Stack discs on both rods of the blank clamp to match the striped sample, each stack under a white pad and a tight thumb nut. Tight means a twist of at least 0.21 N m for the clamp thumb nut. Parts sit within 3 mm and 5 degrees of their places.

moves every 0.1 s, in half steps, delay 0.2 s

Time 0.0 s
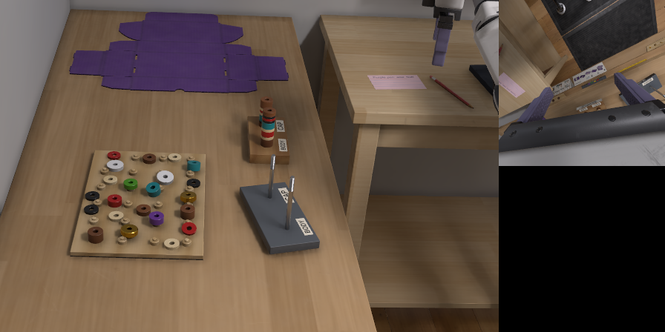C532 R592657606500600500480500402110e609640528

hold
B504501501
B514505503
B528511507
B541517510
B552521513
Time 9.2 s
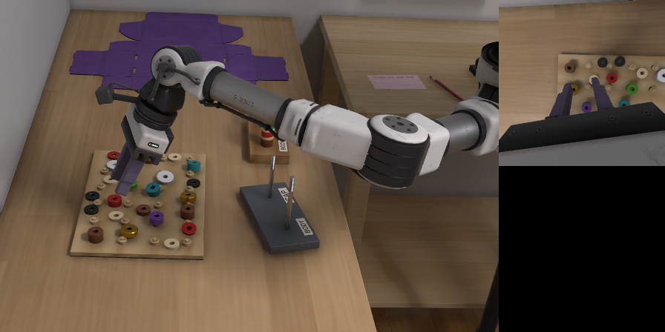C532 R449701539460591487470500596035e554658511

R467530467500498502500
R485514483
R494504496
hold
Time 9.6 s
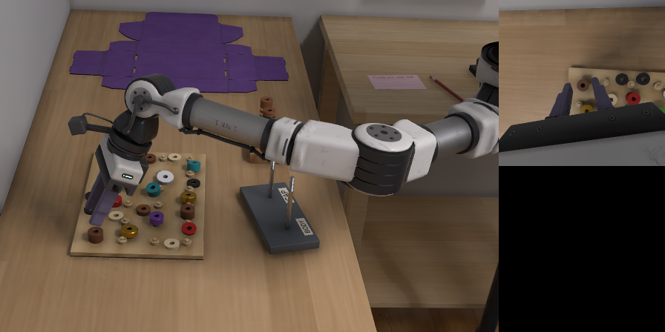C532 R442708531460591487469500595035e552662514

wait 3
R502512500
R502524500
R502538500
R500542500
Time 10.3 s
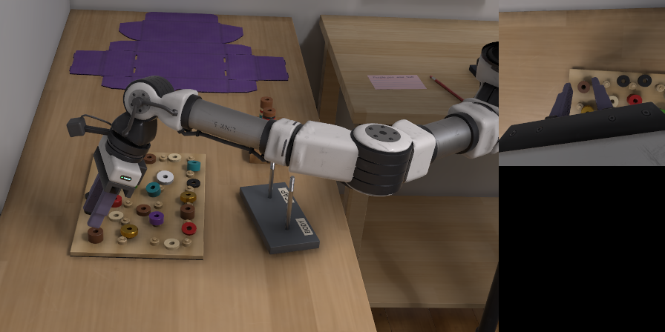C532 R442709531460591487469500595035e552663513

R502538500
R500526500
R500512500
hold
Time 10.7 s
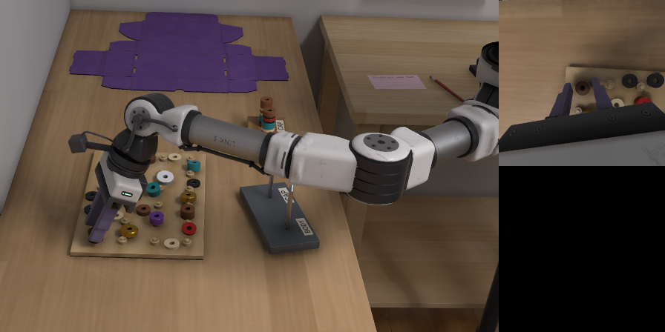C532 R442717531460591487469500595035e552667513

hold
R500500500500500500483
hold
hold
hold
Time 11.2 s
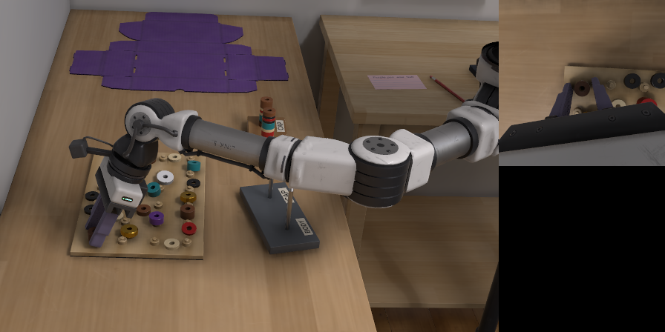C532 R442718531460591487469500595035e552667513

hold
hold
R500496500
R500482498
R500464498
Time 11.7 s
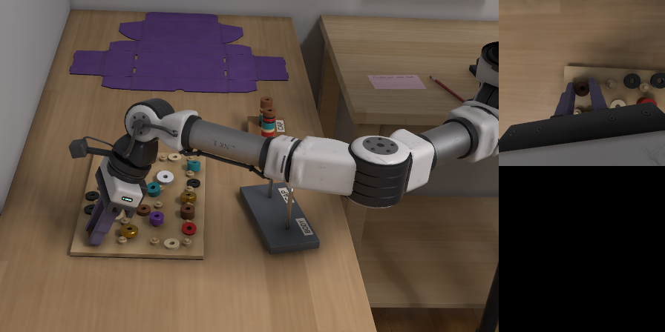C532 R442718531460591487469500595025e552667513

R500454498
R500458500
R500476502
R500490502
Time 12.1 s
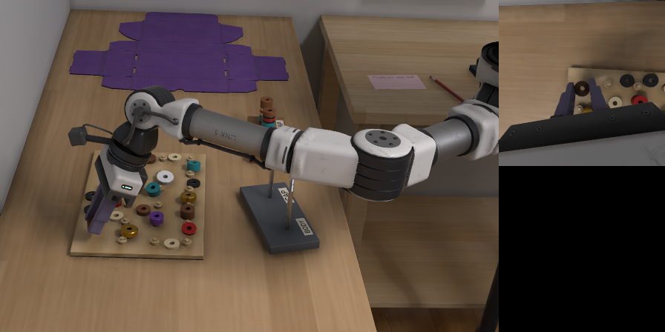C532 R442711531460590487469500595025e552664513

hold
hold
hold
R514488500
R532474503
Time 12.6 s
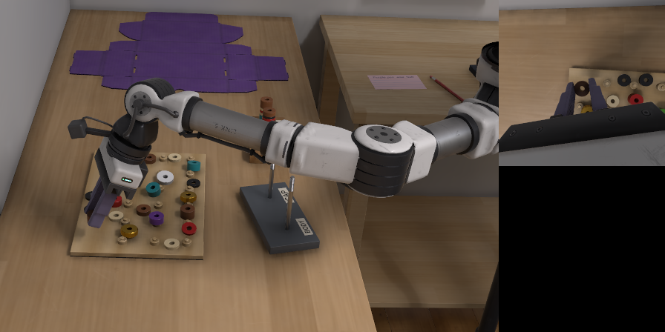C532 R442709531460591487469500595025e552663513

R554454506
R570442508
R580434511
R584434511
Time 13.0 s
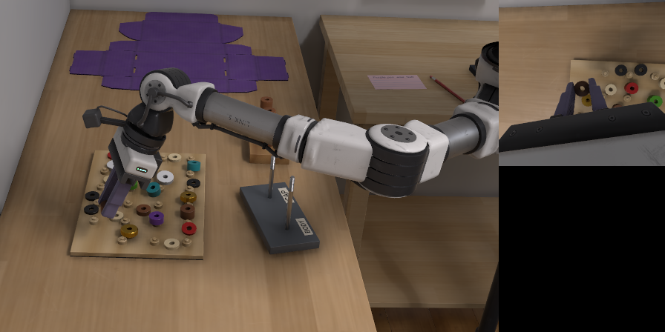C532 R451701532459590487469500595025e559658507

R588438511e555472464
R592444511
R596454511
R600462513
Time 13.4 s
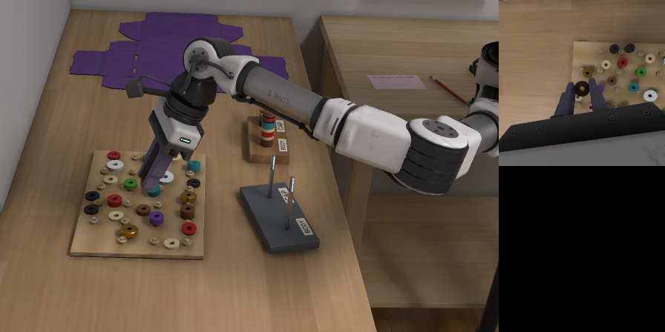C532 R466690535459590487469500595025e567653501

R604472514
R606482514
R608494514
R608500514
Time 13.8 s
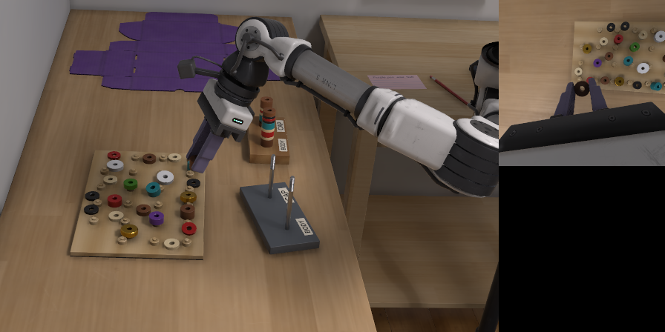C532 R489682538459590486469500595025e584648493

R606502514
R600502513
R580502511
R558502508
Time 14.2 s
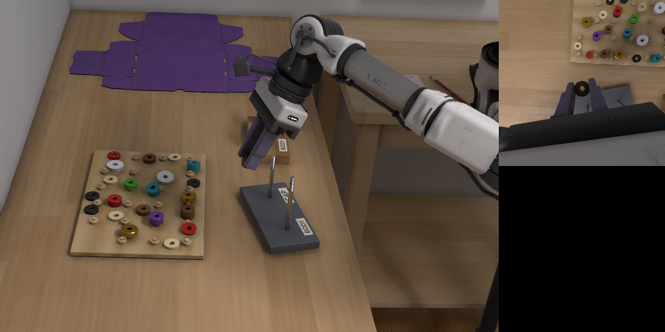C532 R507682540459590486469500595025e595647489

R530502503
hold
R500500500
hold
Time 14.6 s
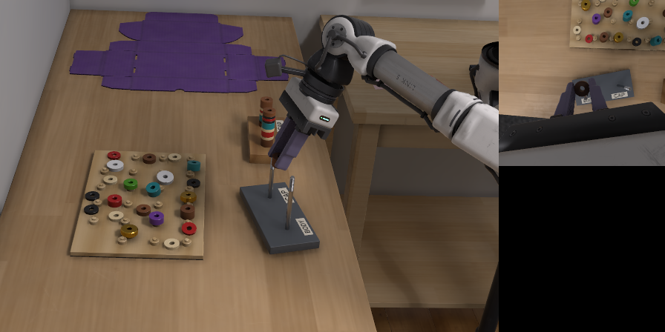C532 R517683541460590487469500595025e604648487

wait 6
R514508504
R528516507
R534524509
R528528507
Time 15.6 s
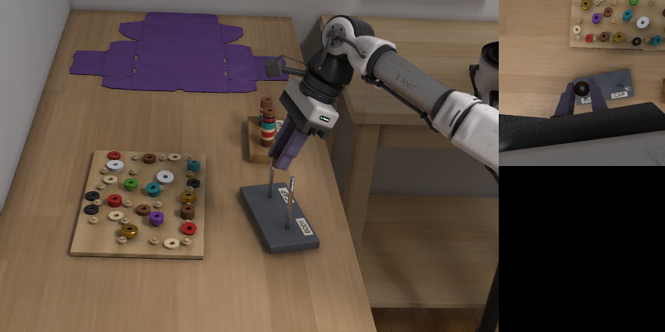C532 R519684542460591487469500595025e605649487

R516526505
R506522500
R502524500
R500534500
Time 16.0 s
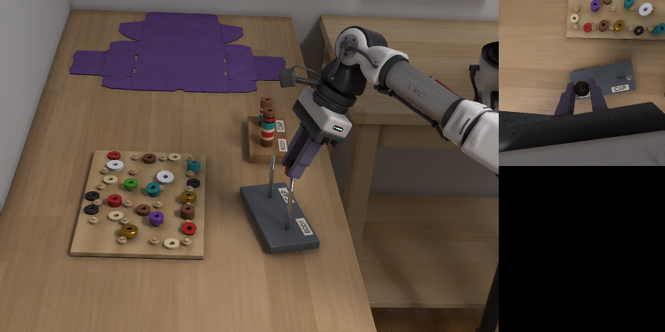C532 R523689543460590487469500595025e608651486

R500550500
R500564500
R500572502
R500572502
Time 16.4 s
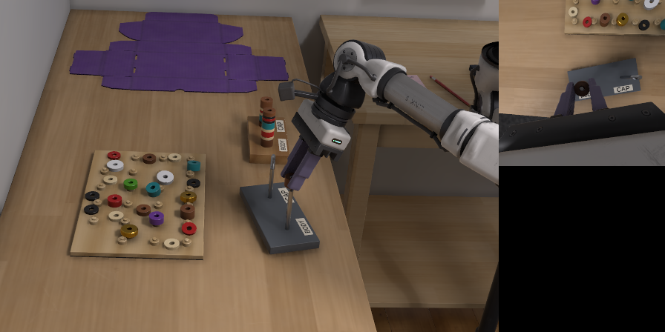C532 R523697543460591486469500595025e608655485

R500572502
R500568502502500500500
R500548500
R500526500502500500514
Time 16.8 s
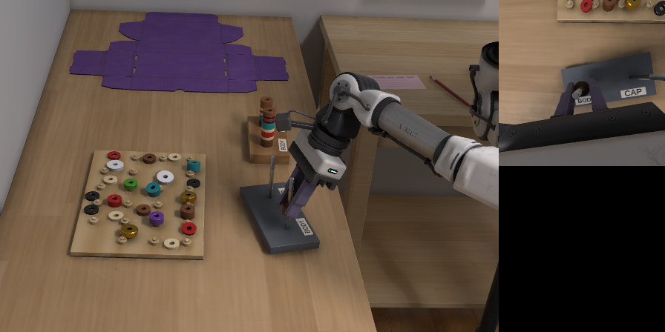C532 R523711543460591486469501595025e607662484

R500510500500500500510
hold
hold
hold
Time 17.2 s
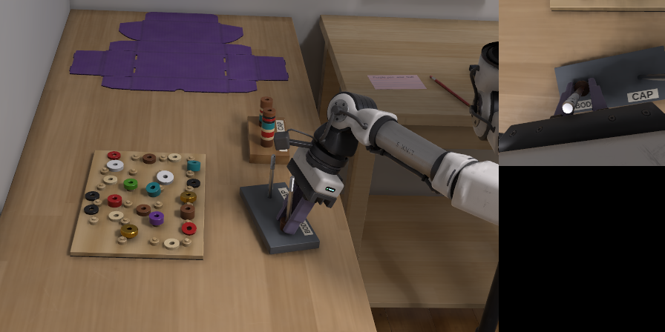C532 R523716543460591487469500595033e607664484

hold
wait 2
R500480500
R500458500
R500428500
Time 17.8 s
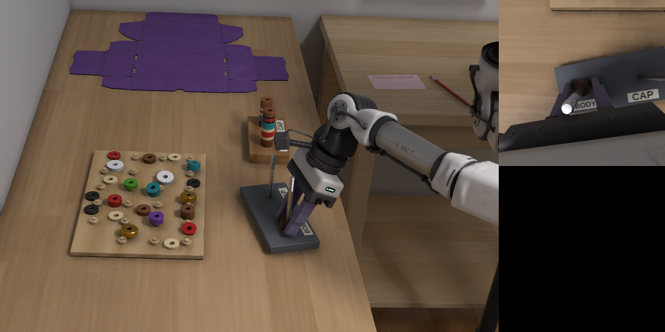C532 R523716543460591487469500595035e607664484

R500408498e500462506
R500396498
R496396498
R478404493
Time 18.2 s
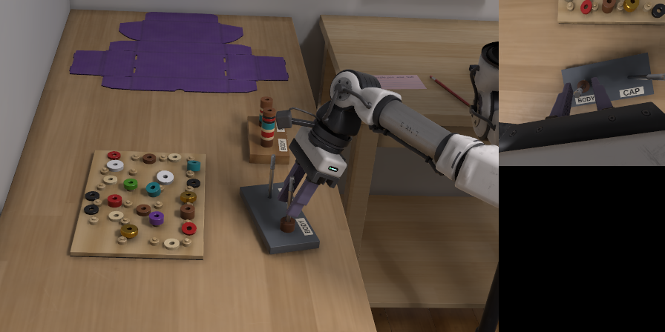C532 R523704543460591487469500595035e608658485

R456418488500502500500
R429450481498504500500
R407482477500506500500
R397504472500506500500
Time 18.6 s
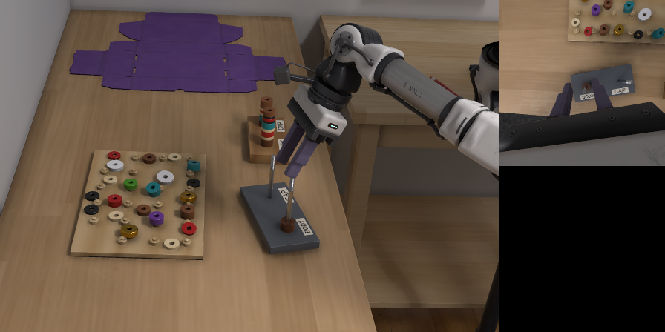C532 R518683542460591487470500595035e603648487

R395514472
R399524472498504502500
R401536475500506502500
R409554475
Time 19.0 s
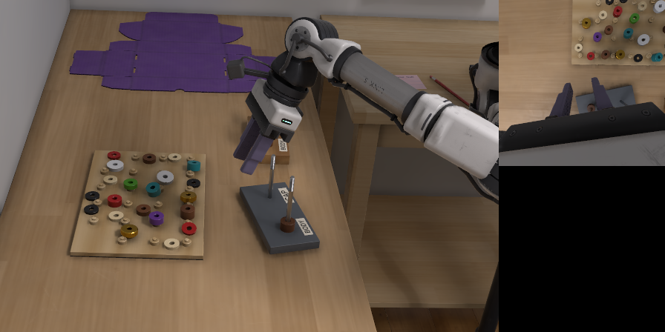C532 R500683537460591489473500596035e594649489

R419570479500504502500
R435584484
R448588486
R466576491500502500500
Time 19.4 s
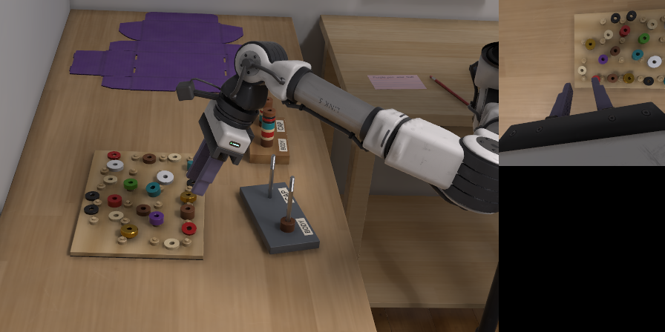C532 R482692532459591490476500597035e582654492

R480556495
R490530498
hold
hold
